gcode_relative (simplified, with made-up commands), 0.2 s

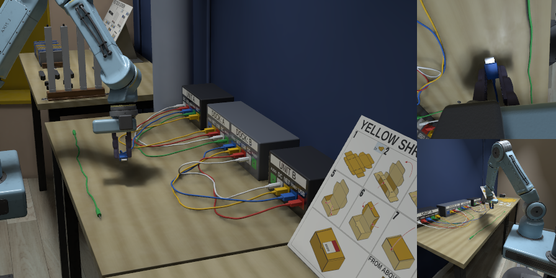R 430 -186 80, -3 -26 -96, -99 11 0, 19. Base. Camera 125 -1620 608, 32 89 -32, 94 -34 0

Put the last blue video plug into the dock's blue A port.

G91 G1 X21.0 Y22.0 Z8.2 A-0.1 B0.5 C8.1 S0.0
